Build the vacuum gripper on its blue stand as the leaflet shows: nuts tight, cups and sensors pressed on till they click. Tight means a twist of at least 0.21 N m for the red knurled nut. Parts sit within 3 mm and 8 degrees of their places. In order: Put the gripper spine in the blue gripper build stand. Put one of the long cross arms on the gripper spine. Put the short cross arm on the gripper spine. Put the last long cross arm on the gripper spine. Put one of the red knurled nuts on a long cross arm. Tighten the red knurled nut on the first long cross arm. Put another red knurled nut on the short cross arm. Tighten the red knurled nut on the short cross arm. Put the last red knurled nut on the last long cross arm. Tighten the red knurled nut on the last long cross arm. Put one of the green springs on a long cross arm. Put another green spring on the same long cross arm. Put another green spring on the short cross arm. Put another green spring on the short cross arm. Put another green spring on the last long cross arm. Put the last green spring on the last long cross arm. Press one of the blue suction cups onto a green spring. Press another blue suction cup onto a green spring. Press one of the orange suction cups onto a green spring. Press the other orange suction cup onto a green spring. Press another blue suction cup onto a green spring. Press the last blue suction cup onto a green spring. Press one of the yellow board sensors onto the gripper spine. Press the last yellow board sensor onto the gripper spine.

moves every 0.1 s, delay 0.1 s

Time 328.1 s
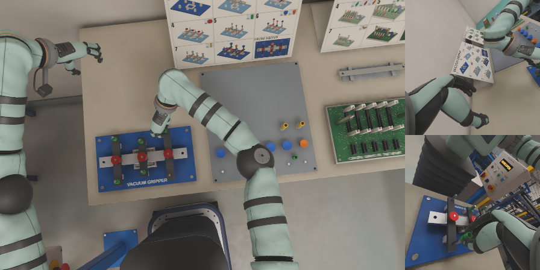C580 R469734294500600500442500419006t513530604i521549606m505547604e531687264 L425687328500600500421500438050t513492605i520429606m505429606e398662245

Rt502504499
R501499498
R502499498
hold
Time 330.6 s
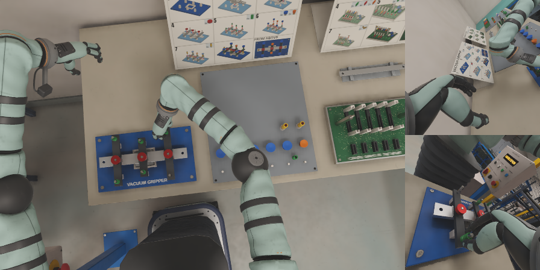C580 R468744295500600500441500419009t513527605i520550606m506548604e529692263 L425687328500600500421500438050t513492605i520429606m505429606e399662245

R503479498t500497500i500502500m500503500
R515475497500504500500t500494500i500506500m500506501
R529476494500508500500i500507500m500507501
R541486491500511500500
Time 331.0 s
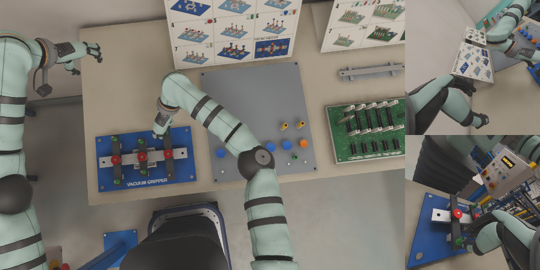C580 R473736294500600501437500422018t512523605i520554606m506553605e541689264 L425687328500600500421500438050t513492605i520429606m505429606e398662245

R549497490499513500500m500503500
R552503490499514500500m500502500
R551505490499514500500
R550506490499514500500e549500478
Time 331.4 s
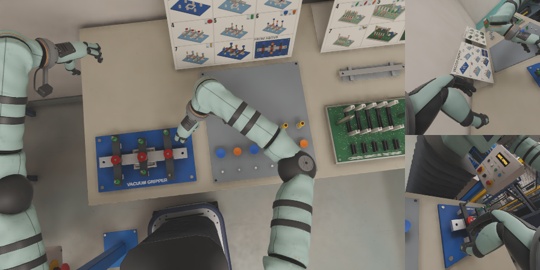C580 R491734291500600501425501434024t512521605i520558606m506557605e561691260 L426687328500600500421500438050t513492605i520429606m505429606e399662245

R550506490499514500500
R550505490499514500500
R550506490499513500500
R550506490499513500500
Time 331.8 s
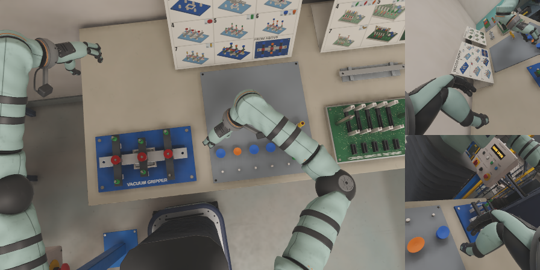C580 R516737286500600501411500454025t512521605i520558606m506558605e587690244 L426687328500600500421500438050t513492605i520429606m505429606e399662245

R550505490499514500500
R549505490500514500500
R548505490500513500500
R549505491500513499500
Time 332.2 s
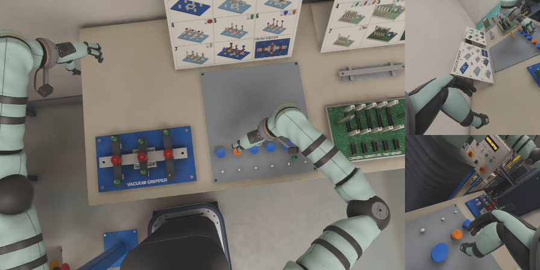C580 R536740282499600501404500472025t512521605i520558606m506558605e599687232 L426687328500600500421500438050t513492605i520429606m505429606e399662245

R549505491500514499500
R549505490499514500500
R548505490499513500500
R544505491500512499500
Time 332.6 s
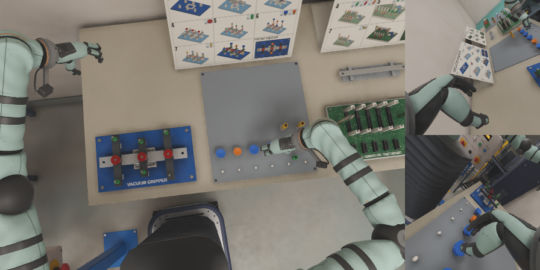C580 R561743278499600500400499496025t512521605i520558606m506558605e609678215 L426687328500600500421500438050t513492605i520429606m505429606e399662245

R539506492500511499500e506486486
R527508494500508500500
R514509496500504500500
R505505498500502499500
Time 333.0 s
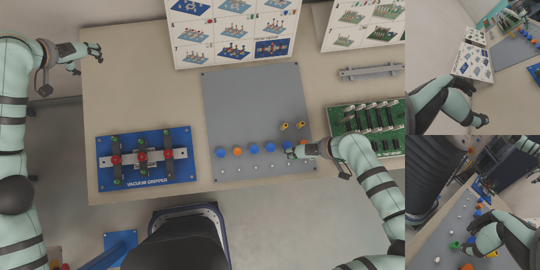C580 R576747275499600500400499510025t512521605i520558606m506558605e611674210 L426687328500600500421500438050t513492605i520429606m505429606e399662245

hold
hold
hold
hold
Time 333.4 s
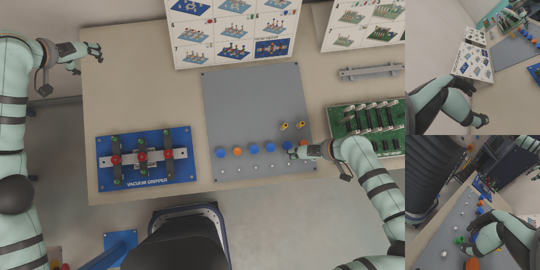C580 R577749275500600500401500511025t512521605i520558606m506558605e611674210 L426687328500600500421500438050t513492605i520429606m505429606e399662245

hold
R498498499
hold
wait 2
R499506498
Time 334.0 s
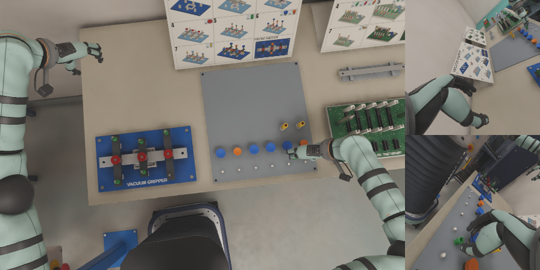C580 R577748275500600500401500511025t512521605i520558606m506558605e611674210 L426687328500600500421500438050t513492605i520429606m505429606e399662245

R498513498
R499515499
R499513499
R499507499
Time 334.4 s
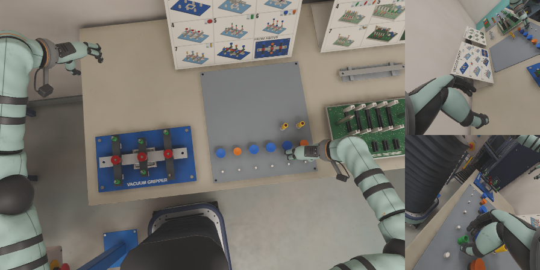C580 R576755275500600500401500511025t512521605i520558606m506558605e610680211 L426687328500600500421500438050t513492605i520429606m505429606e399662245

hold
hold
hold
Rt500504500i500496500m500497500
Rt500506500i500494500m500495500
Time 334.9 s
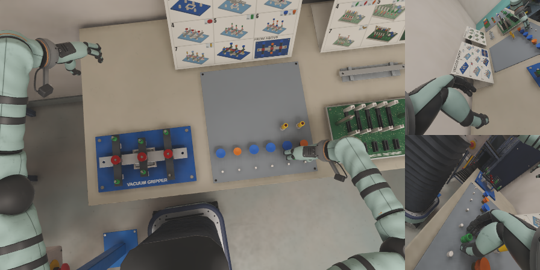C580 R576756275500600500401500511025t512521605i520558606m506558605e610680211 L426687328500600500421500438050t513492605i520429606m505429606e399662245

Ri500494500m500495500
Rt500505500i500493500m500495500
Rt500505500i500493500m500495500
Rt500505500m500495500
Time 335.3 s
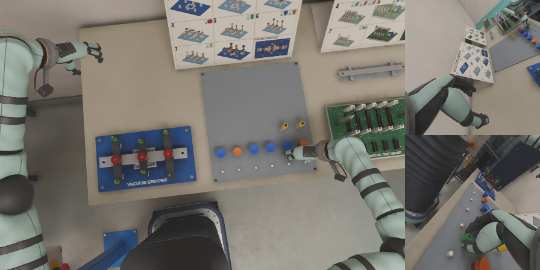C580 R576756275500600500401500511012t512527605i520550606m506552605e610680211 L426687328500600500421500438050t513492605i520429606m505429606e399662245

Rt500502499i500498499m500499500
Rt501505498i499497498m500499499
Rt501507497i499496498
Rm500498499
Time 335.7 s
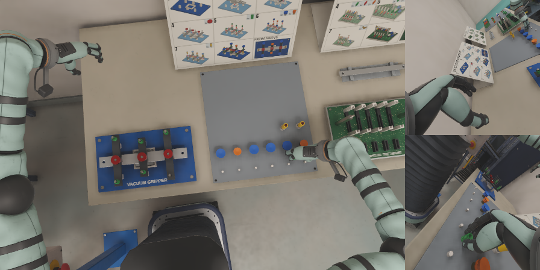C580 R576756275500600500401500511008t512529604i520548606m506550605e610680211 L426687328500600500421500438050t513492605i520429606m505429606e399662245

Rt501507498i499495499m500497499
hold
Rt502506499
R499497499i499495498
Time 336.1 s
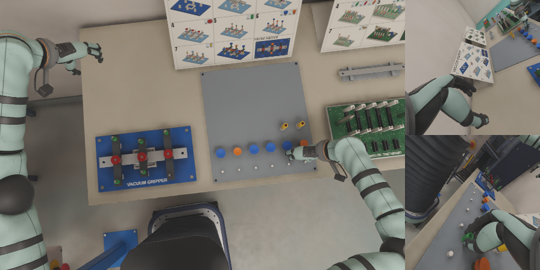C580 R576756275500600500401500511006t512530604i520548606m506549605e610680211 L426687328500600500421500438050t513492605i520429606m505429606e399662245

R500489499
R498480498500499501500
R489472496500496501500
R478468495500494500500
